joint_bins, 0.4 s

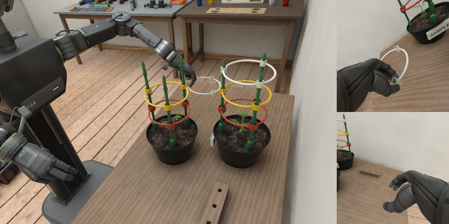R joints 128 75 -121 127 71 -55 81, 491 -241 303, 11 39 -92, 97 -24 2, 39, tips 12 13 105, 20 65 106, 5 65 105, -8 34 55, -18 32 50. L joints 102 73 -116 99 59 -51 59, 553 423 166, 1 0 -100, -95 -32 -1, 12, tips 12 -27 104, 21 -52 105, 5 -51 105, -8 -34 48, -18 -35 44. Torso joints 646. Base. Camera 922 -429 737, -40 68 -62, 90 43 -11

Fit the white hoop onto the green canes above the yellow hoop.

128 128 128 128 129 128 128 123 128 128 128 128 128 128 128 128 128 128 128 128 128 128 128 174 136 134 156 155 84 110 0 128 128 128 128 128 128 128 128 128 127 127 127 128 127 127 127 128 128 128
